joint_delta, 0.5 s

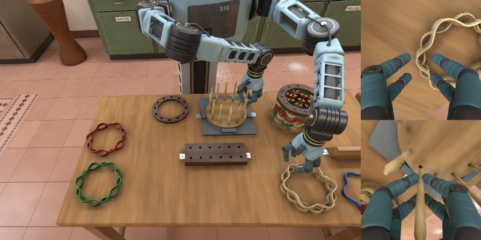R joints 98 -10 -110 96 -84 68 73, 297 122 89, 0 0 -100, -86 -51 0, 3, tips 19 -10 131, 19 9 131, -19 7 130, -19 -4 131. L joints 87 16 -107 47 -80 75 48, 612 165 77, 0 0 -100, 95 32 0, 31, tips 19 24 131, 19 -23 131, -19 -23 131, -19 23 131. Torso joints 724. Base. Camera 894 -263 742, -64 9 -76, 20 98 -5

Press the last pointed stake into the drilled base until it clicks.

R489496486493490490500498t500508497i500487494m500489494r500511494 L500500500500500500500501t500500500i500500500m500500500r500500500 B500500500
